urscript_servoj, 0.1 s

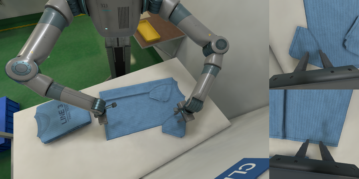R joints 81 27 -117 93 79 -60 -26, 582 -145 55, -1 -1 -100, 99 13 -1, 47. L joints 72 47 -100 80 81 -65 -46, 636 375 55, -1 0 -100, -99 -13 1, 47. Torso joints 854. Base. Camera 838 -14 921, -48 11 -87, 14 99 5
servoj([1.4113, 0.4687, -2.0442, 1.6298, 1.3733, -1.0475, -0.4557]) # right
rq_move(162) # right
servoj([1.2535, 0.8124, -1.7511, 1.3927, 1.4197, -1.1331, -0.8048]) # left
rq_move(161) # left
set_torso([0.854])
set_base([0.000, 0.000, 0.0000])

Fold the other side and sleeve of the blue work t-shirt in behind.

servoj([1.3949, 0.4027, -2.0135, 1.4325, 1.4592, -1.0484, -0.6067]) # right
rq_move(161) # right
servoj([1.2580, 0.7074, -1.7386, 1.1540, 1.4937, -1.1343, -0.9533]) # left
set_base([0.000, 0.000, -0.0003])
